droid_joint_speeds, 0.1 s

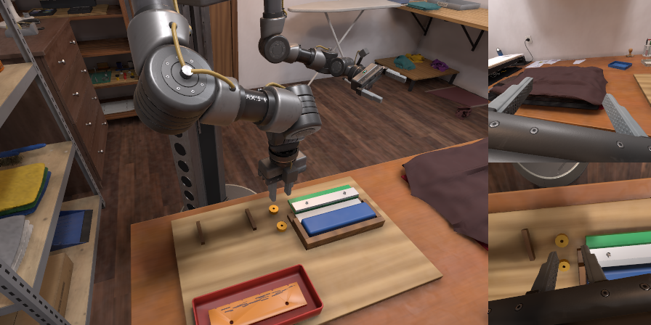R joints 43 35 -83 95 -67 -38 -11, 387 -232 842, 2 3 -100, 52 86 3, 36. L joints 1 -6 45 84 -65 -5 148, 529 295 968, 93 -36 -7, -36 -86 -37, 110. Torso joints 944. Base. Camera 580 -706 1364, -42 65 -64, 84 54 0

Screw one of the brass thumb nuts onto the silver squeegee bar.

[-0.01, 0.02, -0.08, 0.01, 0.12, -0.07, -0.41, 0.67, 0.00, 0.00, 0.00, 0.01, 0.00, 0.00, 0.00, 0.00, 0.000, 0.000, 0.000, 0.00]
